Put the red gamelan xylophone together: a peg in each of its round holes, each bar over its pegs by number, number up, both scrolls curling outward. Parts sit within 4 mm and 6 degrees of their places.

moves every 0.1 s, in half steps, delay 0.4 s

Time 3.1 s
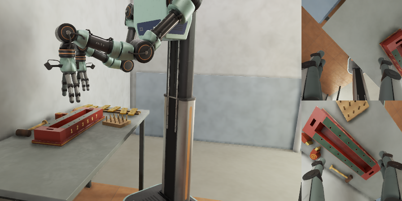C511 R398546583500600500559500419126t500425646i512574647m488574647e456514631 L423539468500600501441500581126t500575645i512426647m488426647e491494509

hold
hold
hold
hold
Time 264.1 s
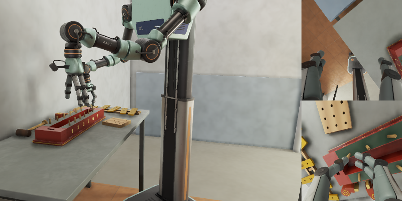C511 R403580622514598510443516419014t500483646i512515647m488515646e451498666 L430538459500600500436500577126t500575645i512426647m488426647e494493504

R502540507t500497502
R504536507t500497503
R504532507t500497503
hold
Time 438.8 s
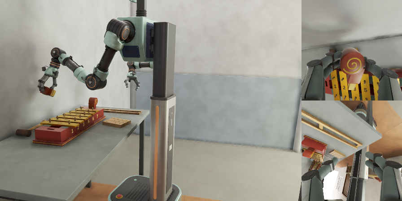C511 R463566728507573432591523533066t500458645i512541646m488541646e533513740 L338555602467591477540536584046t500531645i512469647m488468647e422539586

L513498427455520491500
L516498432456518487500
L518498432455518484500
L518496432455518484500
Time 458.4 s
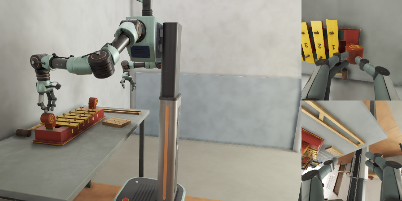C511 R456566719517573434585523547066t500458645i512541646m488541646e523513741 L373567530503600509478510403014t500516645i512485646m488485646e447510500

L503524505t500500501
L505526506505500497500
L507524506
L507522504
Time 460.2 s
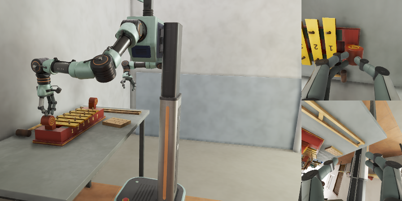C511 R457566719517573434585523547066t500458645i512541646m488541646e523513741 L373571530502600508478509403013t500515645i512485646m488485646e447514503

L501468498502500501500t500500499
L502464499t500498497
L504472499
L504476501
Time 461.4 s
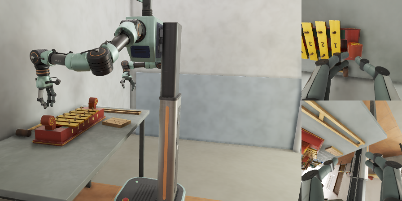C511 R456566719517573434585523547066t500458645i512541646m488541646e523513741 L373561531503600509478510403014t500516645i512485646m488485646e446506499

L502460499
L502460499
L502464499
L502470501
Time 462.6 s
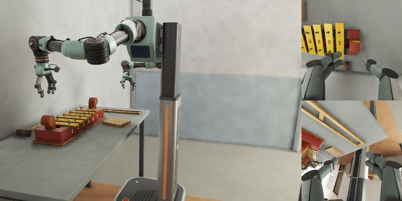C511 R456566719517573434585523547066t500458645i512541646m488541646e523513741 L372546531503600509478510403048t500533645i512468646m488468647e444495494

hold
hold
hold
hold
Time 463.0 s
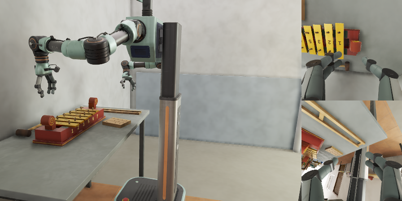C511 R456566719517573434585523547066t500458645i512541646m488541646e523513741 L372546531503600509478510403048t500533645i512468646m488468647e444495494

hold
hold
hold
hold
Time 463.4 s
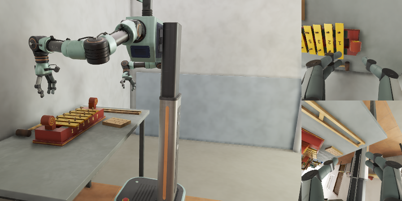C511 R456566719517573434585523547066t500458645i512541646m488541646e523513741 L372546531503600509478510403048t500533645i512468646m488468647e444495494

done
